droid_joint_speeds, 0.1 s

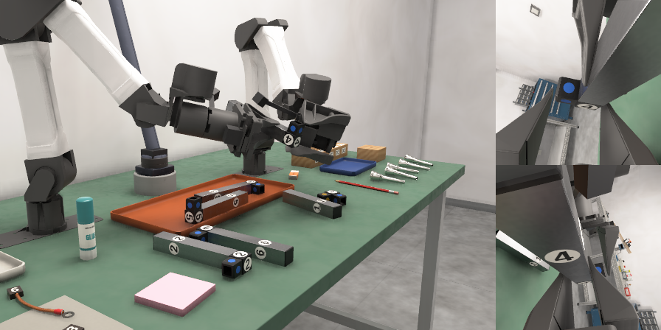R joints 42 -7 146 -36 75 101, 315 43 976, 53 82 -23, 33 5 94, 24. L joints 20 -5 151 -44 61 102, 376 54 963, 63 -75 -19, -35 -6 -93, 63. Camera 868 -680 1103, -63 74 -22, 76 65 1

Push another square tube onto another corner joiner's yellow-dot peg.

[-0.07, 0.00, -0.19, 0.37, -0.06, -0.26, 0.81, -0.10, -0.06, 0.00, 0.07, -0.09, -0.03, 0.16]
